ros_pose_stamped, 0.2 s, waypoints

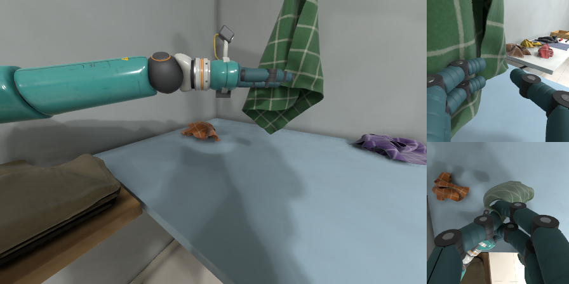R 561 -86 404, 35 -2 -94, -47 -87 -16, 0, tips 0 -1 143, 12 4 148, -12 -5 144. L 539 -63 187, 24 -97 -2, -97 -24 0, 27, tips 0 23 146, 12 -22 147, -12 -21 147. Base. Head 10 22. Camera 193 16 174, 91 16 -38, 17 -98 0
right_pose: {position: {x: 0.5611, y: -0.0857, z: 0.4038}, orientation: {x: -0.950, y: 0.256, z: -0.171, w: 0.038}}
right_gripper: {position: 0.0000}
right_thumb: {thumb_x: 0.0000, thumb_y: -0.0012, thumb_z: 0.1434}
right_index: {index_x: 0.0115, index_y: 0.0042, index_z: 0.1480}
right_middle: {middle_x: -0.0115, middle_y: -0.0050, middle_z: 0.1436}
left_pose: {position: {x: 0.5394, y: -0.0629, z: 0.1874}, orientation: {x: 0.565, y: -0.440, z: 0.549, w: 0.431}}
left_gripper: {position: 0.0271}
left_thumb: {thumb_x: 0.0000, thumb_y: 0.0227, thumb_z: 0.1456}
left_index: {index_x: 0.0115, index_y: -0.0216, index_z: 0.1469}
left_middle: {middle_x: -0.0115, middle_y: -0.0215, middle_z: 0.1466}
base: {forward: 0.0000, left: 0.0000, turn_left: 0.000}
head: {pan: 0.174, tilt: 0.385}

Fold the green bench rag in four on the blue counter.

right_pose: {position: {x: 0.5612, y: -0.0858, z: 0.4038}, orientation: {x: -0.950, y: 0.257, z: -0.171, w: 0.038}}
right_thumb: {thumb_x: 0.0000, thumb_y: 0.0220, thumb_z: 0.1276}
right_index: {index_x: 0.0115, index_y: -0.0207, index_z: 0.1332}
right_middle: {middle_x: -0.0115, middle_y: -0.0206, middle_z: 0.1340}
left_pose: {position: {x: 0.5455, y: -0.0629, z: 0.1874}, orientation: {x: 0.565, y: -0.440, z: 0.549, w: 0.430}}
left_gripper: {position: 0.0353}
left_thumb: {thumb_x: 0.0000, thumb_y: 0.0268, thumb_z: 0.1456}
left_index: {index_x: 0.0115, index_y: -0.0259, index_z: 0.1469}
left_middle: {middle_x: -0.0115, middle_y: -0.0257, middle_z: 0.1466}
